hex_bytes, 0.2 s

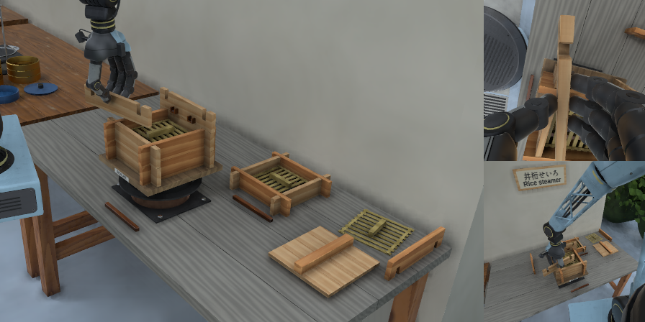R -315 546 1398, 5 99 9, 58 -10 81, 9, tips 0 -19 175, 30 13 178, 0 14 178, -30 14 178. Base. Camera 847, 3 46 89, 100 -6 0

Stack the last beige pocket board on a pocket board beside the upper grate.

6427FE7F27FF7C9989FFF800800800800800800800800800800800800800800800
